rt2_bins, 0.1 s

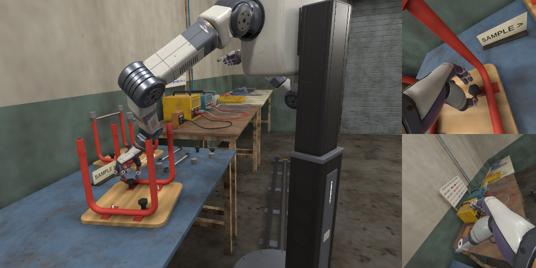R 571 -231 1260, 85 46 -25, 49 -86 11, 96, tips 15 -12 123, 21 106 124, 4 106 125, -13 107 122, -28 104 102. L 434 453 793, 0 0 -100, -55 -84 0, 41, tips 15 -19 124, 23 -74 126, 6 -75 125, -10 -41 64, -22 -40 57. Base. Camera -479 818 1201, 75 -62 -25, -65 -76 -4

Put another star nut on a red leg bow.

0 128 128 128 128 128 128 0 128 128 128 128 128 128 128 128 128 128 128 128 128 128 128 128 128 128 128 128 128 146 128 128 128 128 128 128 128 128 128 128 128 128 128 128 129 128 128 128
